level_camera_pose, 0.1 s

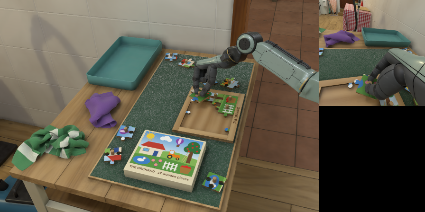R 109 763 1035, -30 92 -26, -64 1 77, 0, tips 19 41 148, 22 67 150, 8 54 76, -14 51 67. Camera 1674, -4 62 78, 100 6 0
R527691509470592474436501577000t500500500i500500500m500500500r500500500

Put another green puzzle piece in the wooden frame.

R537691499477591466421503561000t501511496i502489496r500499501
